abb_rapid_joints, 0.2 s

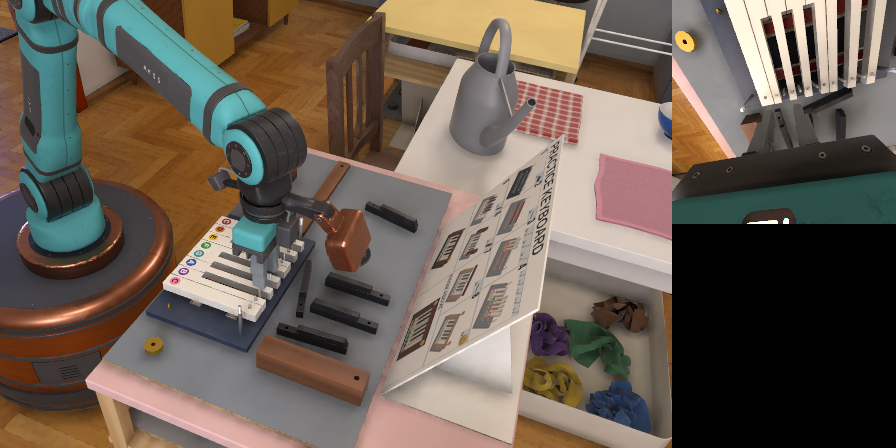R joints 15 18 83 0 79 -22, 807 -197 108, 0 0 -100, -13 99 0, 27. Camera 1153 -713 731, -32 70 -64, 88 47 8
MoveAbsJ [14.7,17.5,83.2,-0.1,79.2,-21.9], vmax, fine, tool0;
g_MoveTo 27.3;

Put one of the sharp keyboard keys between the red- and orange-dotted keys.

MoveAbsJ [10.8,24.1,74.1,0.1,81.7,-18.0], vmax, fine, tool0;
